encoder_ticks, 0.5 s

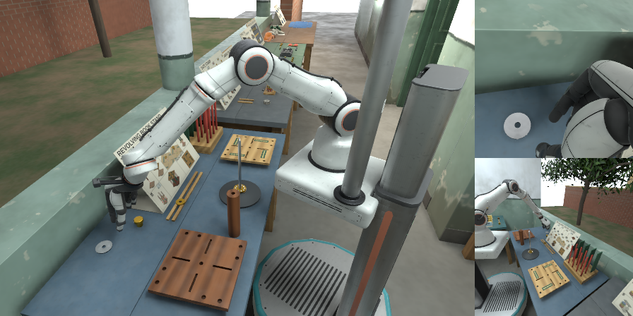R joints -54 53 80 -56 34 102, 547 587 98, -7 31 -95, 97 -21 -14, 21, tips 21 37 176, 22 96 178, 9 62 105, -14 57 94, -30 56 84. Torso joints 575. Base. Camera -226 872 816, 53 -64 -55, -78 -63 -1
1429,2646,2961,1415,2439,3212,21,21,37,176,22,96,178,9,62,105,-14,57,94,-30,56,84,575,0,0,2048

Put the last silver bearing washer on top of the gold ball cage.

1368,2771,2833,1205,2588,3487,20,21,37,176,22,96,178,9,62,105,-14,57,94,-30,56,84,575,0,0,2048
